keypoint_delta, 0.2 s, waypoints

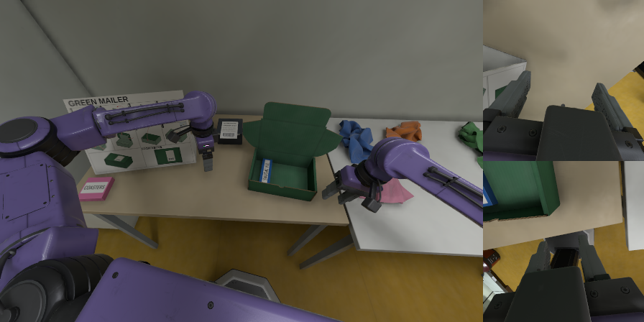R 286 490 248, -24 97 5, 95 24 -19, 44. L -132 482 401, -10 99 -1, 34 3 -94, 94. Base. Head 13 52. Camera 617, 0 78 62, 100 0 0

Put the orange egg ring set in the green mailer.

R499500500501501501501501501 L415497492447495497533501511 B500500500 E497499
